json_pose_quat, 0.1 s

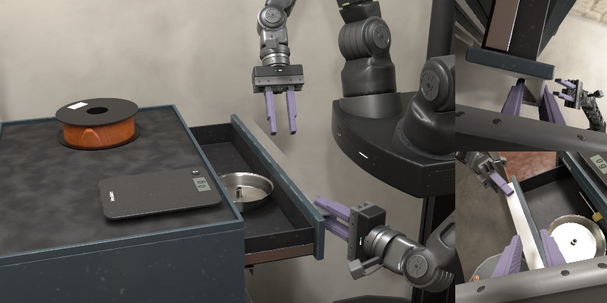R 373 49 170, 11 63 -77, 99 -16 1, 32. L 358 245 64, 33 -94 0, 0 0 100, 24. Camera 815 1257 665, -23 -89 -39, -97 26 -2
{"right": {"position": [0.373, 0.049, 0.170], "rotation": [0.220, -0.715, -0.609, -0.262], "gripper": 0.032}, "left": {"position": [0.358, 0.245, 0.064], "rotation": [0.697, 0.697, 0.120, 0.120], "gripper": 0.024}}

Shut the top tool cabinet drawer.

{"right": {"rotation": [0.220, -0.715, -0.610, -0.262]}, "left": {"position": [0.414, 0.246, 0.064], "rotation": [0.696, 0.697, 0.123, 0.122], "gripper": 0.000}}
